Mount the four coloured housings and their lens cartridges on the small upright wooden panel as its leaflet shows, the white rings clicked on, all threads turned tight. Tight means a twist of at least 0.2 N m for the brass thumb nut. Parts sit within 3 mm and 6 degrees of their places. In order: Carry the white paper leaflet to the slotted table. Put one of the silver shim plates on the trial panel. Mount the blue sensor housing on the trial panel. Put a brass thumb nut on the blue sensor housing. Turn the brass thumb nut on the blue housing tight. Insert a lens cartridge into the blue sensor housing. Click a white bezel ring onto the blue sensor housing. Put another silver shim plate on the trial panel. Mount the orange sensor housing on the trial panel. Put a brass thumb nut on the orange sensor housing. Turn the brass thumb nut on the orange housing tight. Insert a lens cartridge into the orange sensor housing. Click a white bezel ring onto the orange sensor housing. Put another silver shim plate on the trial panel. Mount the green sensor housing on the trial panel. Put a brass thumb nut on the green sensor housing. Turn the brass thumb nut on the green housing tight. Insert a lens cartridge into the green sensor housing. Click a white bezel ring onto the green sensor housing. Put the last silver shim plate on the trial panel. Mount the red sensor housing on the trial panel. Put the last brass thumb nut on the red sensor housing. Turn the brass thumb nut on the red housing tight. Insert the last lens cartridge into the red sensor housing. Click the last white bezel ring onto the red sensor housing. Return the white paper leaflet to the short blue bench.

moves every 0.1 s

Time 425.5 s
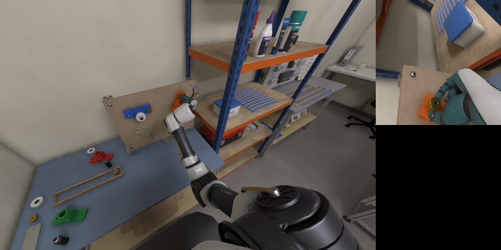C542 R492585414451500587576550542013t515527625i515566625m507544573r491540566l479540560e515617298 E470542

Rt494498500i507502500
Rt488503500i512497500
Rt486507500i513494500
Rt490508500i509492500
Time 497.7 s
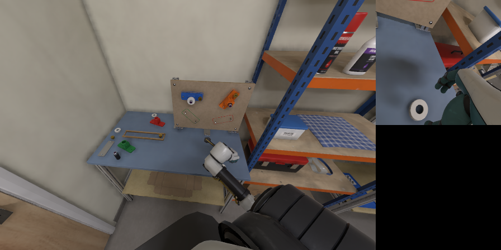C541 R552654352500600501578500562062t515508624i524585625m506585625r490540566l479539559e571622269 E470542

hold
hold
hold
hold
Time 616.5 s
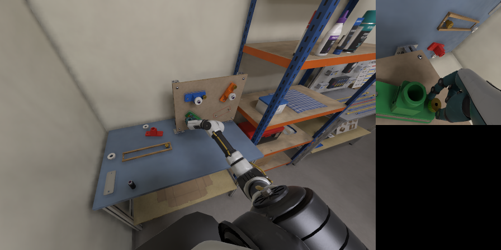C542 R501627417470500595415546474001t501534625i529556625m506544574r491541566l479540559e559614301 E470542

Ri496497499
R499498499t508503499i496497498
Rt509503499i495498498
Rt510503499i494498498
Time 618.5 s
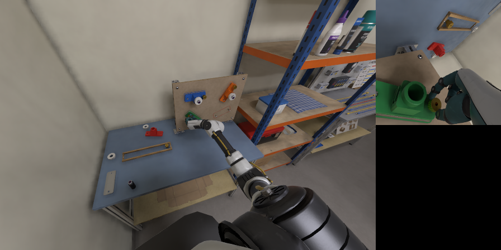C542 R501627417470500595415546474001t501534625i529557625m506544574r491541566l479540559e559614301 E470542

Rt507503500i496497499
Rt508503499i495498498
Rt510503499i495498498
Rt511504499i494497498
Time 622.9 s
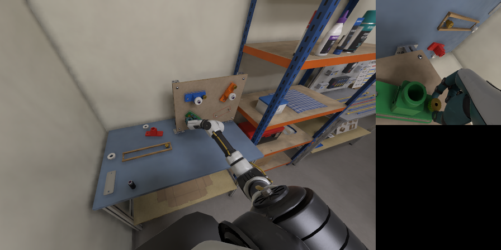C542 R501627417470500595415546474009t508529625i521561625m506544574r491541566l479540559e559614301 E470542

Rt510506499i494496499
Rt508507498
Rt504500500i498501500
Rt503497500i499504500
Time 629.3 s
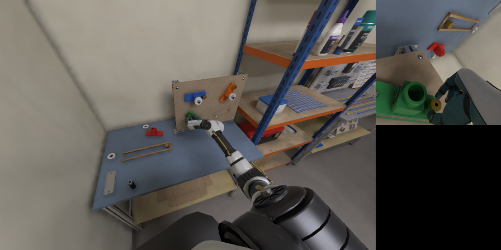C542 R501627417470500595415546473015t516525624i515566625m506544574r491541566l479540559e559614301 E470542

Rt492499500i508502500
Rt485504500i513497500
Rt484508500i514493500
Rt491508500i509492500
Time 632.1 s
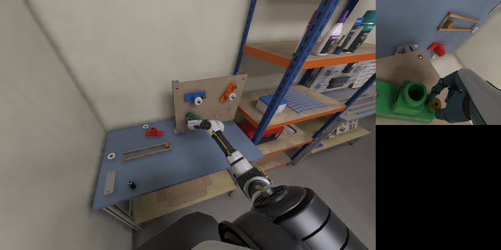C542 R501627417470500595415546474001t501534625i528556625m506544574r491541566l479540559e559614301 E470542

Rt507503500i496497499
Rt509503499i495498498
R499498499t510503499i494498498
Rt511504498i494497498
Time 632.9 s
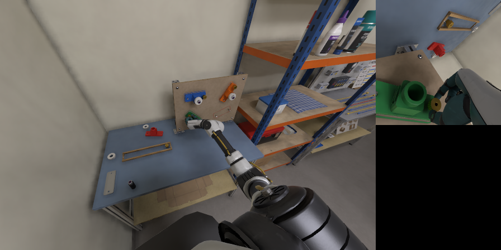C542 R501627417470500595415546473010t514527625i516562625m506544574r491541566l479540559e559614301 E470542

Rt503497500i499504500
Rt502496500i499505500
Rt498497500i503504500
Rt490500500i509501500
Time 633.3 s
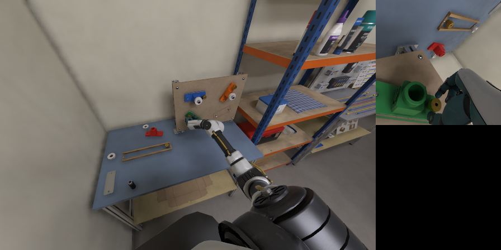C542 R501627417470500595415546473017t514524625i517567625m506544574r491541566l479540559e559614301 E470542

Rt485505500i514496500
Rt485508500i513493500
Rt492508500i507492500
Rt501509499i500492499
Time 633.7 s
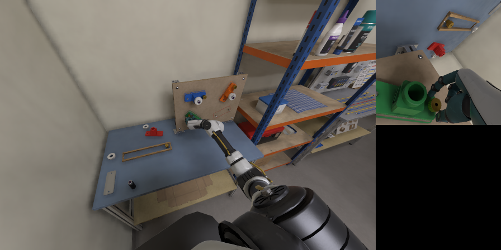C542 R501627417470500595415546474005t498531625i531560625m506544574r491541566l479540559e559614301 E470542

Rt506509499i495492498
Rt507507499i495493498
Rt506504500i496496499
Rt507503500i496497499
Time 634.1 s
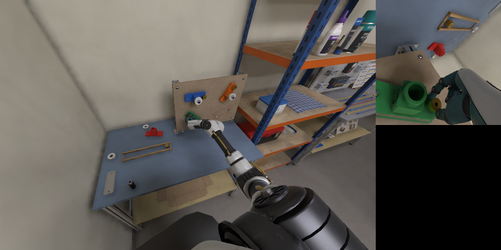C542 R501627417470500595415546474001t501534624i528557625m506544574r491541566l479540559e559614301 E470542

Rt508502500i495498499
Rt510502499i495498498
Rt510503499i494497498
Rt511504498i494497498
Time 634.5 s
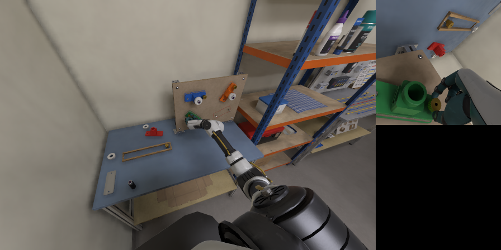C542 R501627417470500595415546473008t507529625i522561625m506544574r491541566l479540559e559614301 E470542

Rt510505499i494496499
Rt509506499
Rt508507499i498494499
Rt504498500i498503500
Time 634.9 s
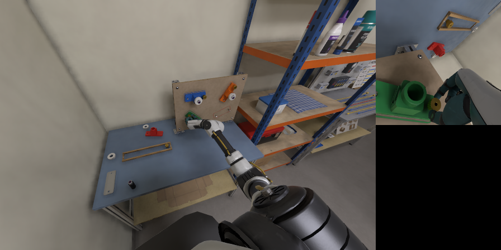C542 R501627417470500595415546473011t514527625i516563626m506544574r491541566l479540559e559614301 E470542

Rt503496500i499505500
Rt500496500
Rt493498500i506502500
Rt486503500i512498500
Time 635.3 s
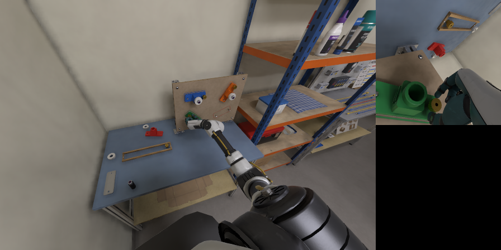C542 R501627417470500595415546473017t512524625i519567626m506544574r491541566l479540559e559614301 E470542

Rt484507500i515494500
Rt489509499i510492499
Rt498508499i503492499
R499498499t504508499i496492498
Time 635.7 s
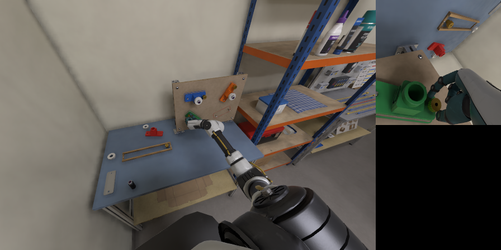C542 R501627417470500595415546474003t499533624i531558625m506544574r491541566l479540559e559614301 E470542

Rt507508500i495492499
Rt507504500i496496499
hold
Rt508503500i496498499
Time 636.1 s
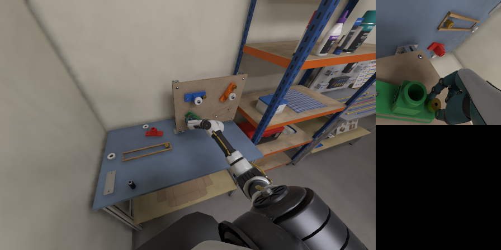C542 R501627417470500595415546474002t502533625i528557625m506544574r491541566l479540559e559614301 E470542

Rt509503499i495498498
Rt510503499i493498498
Rt511503499i493497498
Rt511505499i494496499
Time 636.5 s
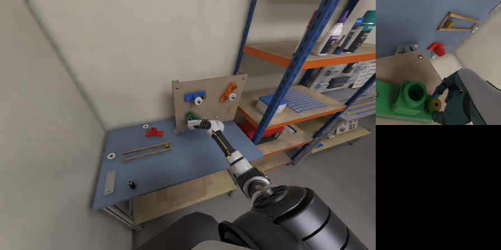C542 R501627417470500595415546473009t508529625i520561625m506544574r491541566l479540559e559614301 E470542

Rt510506498i495495498
Rt508507498
Rt504499500i497502500
Rt503496500i499505500
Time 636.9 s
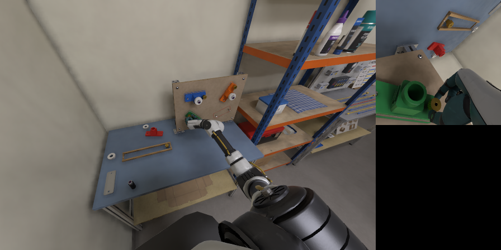C542 R501627417470500595415546473012t515526625i515563625m506544574r491541566l479540559e559614301 E470542

Rt502496500i499505500
Rt496498500i504504500
Rt488501500i510500500
Rt484506500i514495500
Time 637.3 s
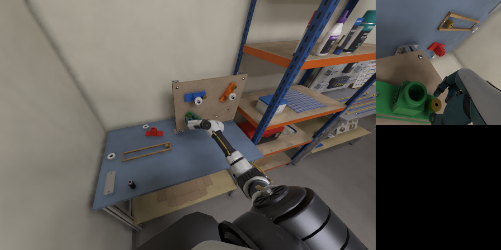C542 R501627417470500595415546473017t511524625i520567625m506544574r491541566l479540559e559614301 E470542

Rt487508500i513492500
Rt495508500i506492500
Rt502509499i499492499
Rt506509499i494492498
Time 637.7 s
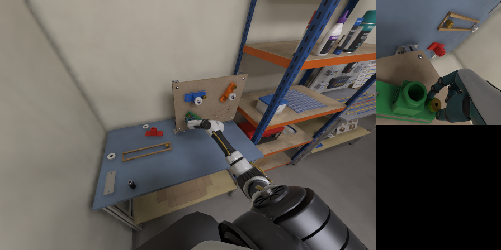C542 R501627417470500595415546474001t500534625i530557625m506544574r491541566l479540559e559614301 E470542

Rt507505500
hold
Rt507503500i496497499
Rt508503499i495498498
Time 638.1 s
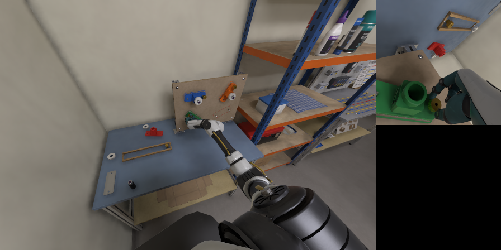C542 R501627417470500595415546474003t502533625i527558625m506544574r491541566l479540559e559614301 E470542

Rt510503499i494498498
Rt511503498i494497498
Rt511504499i494497499
Rt510506499i494496499
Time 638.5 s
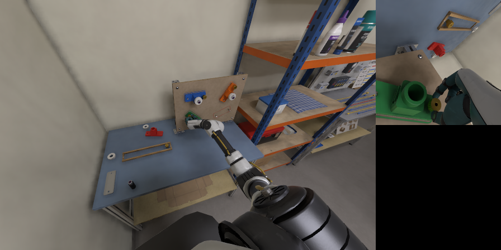C542 R501627417470500595415546474010t510528625i519562625m506544574r491541566l479540559e559614301 E470542

Rt509507499
Rt505500500i497501500
Rt503498500i498503500
Rt502496500i499505500
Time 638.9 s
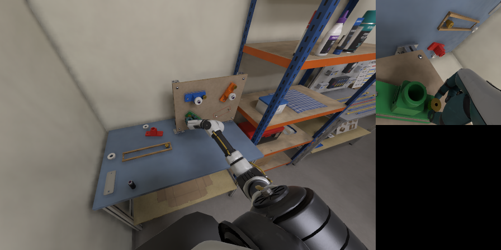C542 R501627417470500595415546473013t515526625i515564625m506544574r491541566l479540559e559614301 E470542

Rt499497499i502504499
Rt492499500i508502500
Rt486504500i513497500
Rt485508500i514493500
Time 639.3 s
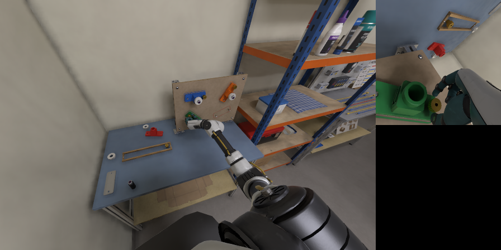C542 R501627417470500595415546473014t505526625i526565625m506544574r491541566l479540559e559614301 E470542

Rt491509500i509492500
Rt498508499i501492499
Rt505508499i496492498
Rt506507499i494492498
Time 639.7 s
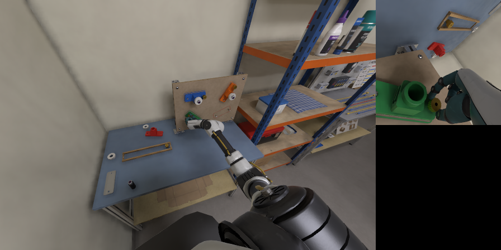C542 R501627417470500595415546474000t500534624i529556624m506544574r491541566l479540559e559614301 E470542

Rt507504500i496496499
Rt507503500i496497499
Rt508503500i496498499
Rt509503499i495498498
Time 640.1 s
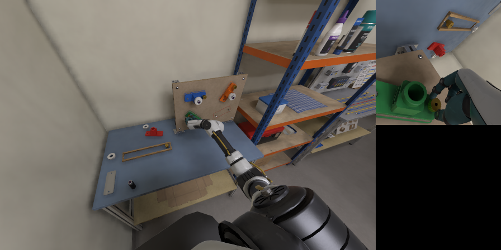C542 R501627417470500595415546474004t503532625i526558625m506544574r491541566l479540559e559614301 E470542

Rt510503499i494498498
Rt511504499i494497498
Rt511505499i494496499
Rt510506499i495495499
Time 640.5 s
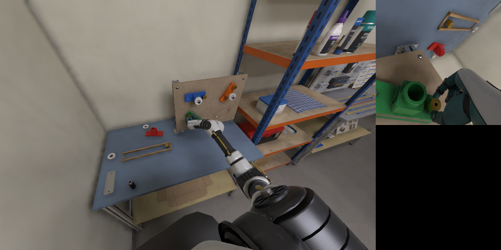C542 R501627417470500595415546474010t511528625i518562625m506544574r491541566l479540559e559614301 E470542

Rt508507498
Rt504499500i498502500
Rt503496500i499505500
Rt501496500
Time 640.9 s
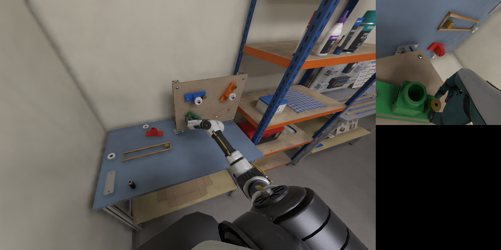C542 R501627417470500595415546473014t516525625i515565625m506544574r491541566l479540559e559614301 E470542

Rt495498500i505503500
Rt487502500i511499500
Rt484506500i514494500
Rt488509499i511492499
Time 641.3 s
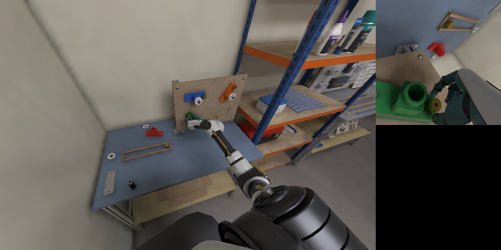C542 R501627417470500595415546473011t501527625i529563626m506544574r491541566l479540559e559614301 E470542

Rt496508499i504492499
Rt503508500i498492499
Rt506508500i495492499
Rt507505500i496495499
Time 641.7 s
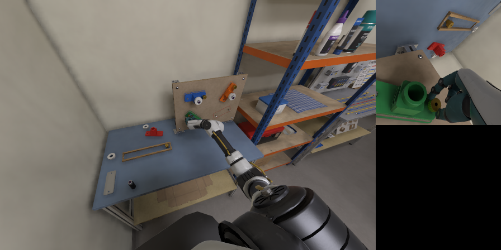C542 R501627417470500595415546474001t501534625i529556625m506544574r491541566l479540559e559614301 E470542

Rt507504500i496497499
Rt508503499i496498498
Rt509503499i495498498
R499498499t509503499i494498498
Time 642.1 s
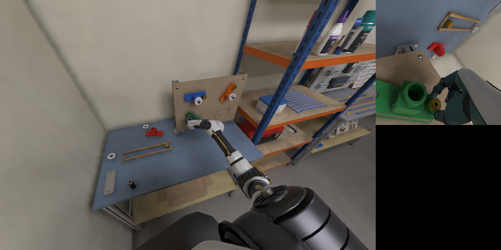C542 R501627417470500595415546474005t504531625i525559625m506544574r491541566l479540559e559614301 E470542

Rt510504499i493497498
Rt511505499i494496499
Rt510506498i494495498
Rt509507498
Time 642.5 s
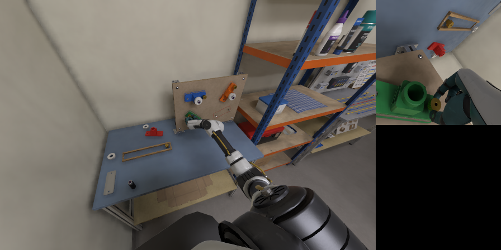C542 R501627417470500595415546474010t513528625i516562625m506544574r491541566l479540559e559614301 E470542

Rt505500500i498501500
Rt502497500i499504500
Rt501496500i499505500
Rt497497500i502504500
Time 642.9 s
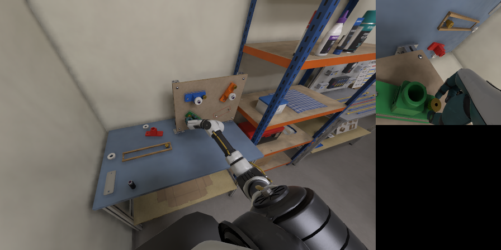C542 R501627417470500595415546473015t516524625i515566625m506544574r491541566l479540559e559614301 E470542

Rt490500500i509501500
Rt485505500i514496500
Rt486508500i514492500
Rt493508500i507492500
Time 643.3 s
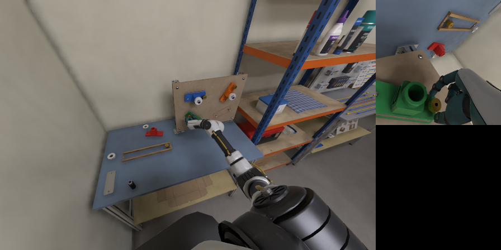C542 R501627417470500595415546474009t499529625i531562625m506544574r491541566l479540559e559614301 E470542

Rt501508499i500492499
Rt506509499i495492498
Rt506508499i495493498
Rt506504500i496496499
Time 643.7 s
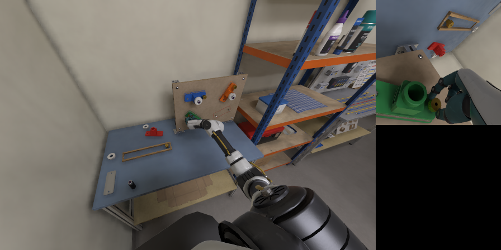C542 R501627417470500595415546474000t501535625i528556625m506544574r491541566l479540559e559614301 E470542

Rt507503500i496497499
Rt508502500i495498499
Rt509502499i494498498
Rt510503499i494497498
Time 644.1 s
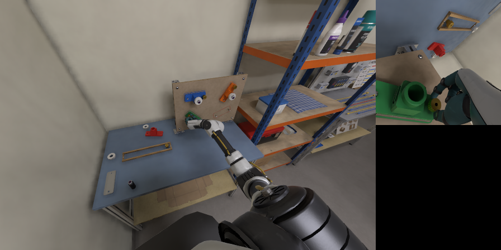C542 R501627417470500595415546473006t505530625i523560625m506544574r491541566l479540559e559614301 E470542

Rt511504498i494497498
Rt510505498i494496498
Rt510507498
hold
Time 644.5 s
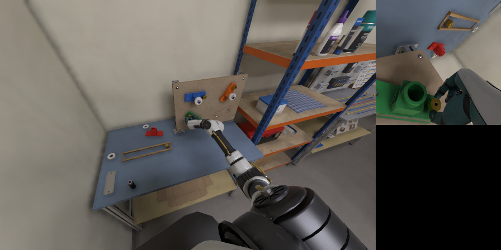C542 R501627417470500595415546474010t514528625i516562625m506544574r491541566l479540559e559614301 E470542

Rt503498500i498503500
Rt502496500i499505500
Rt500496500i500505500
Rt493498500i506502500
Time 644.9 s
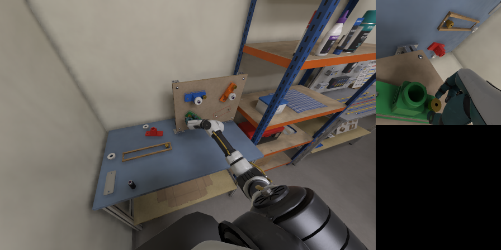C542 R501627417470500595415546473016t515524625i516567625m506544574r491541566l479540559e559614301 E470542

Rt486503500i512498500
Rt484507500i514493500
R499498499t490509500i510492500
Rt498508500i503492500
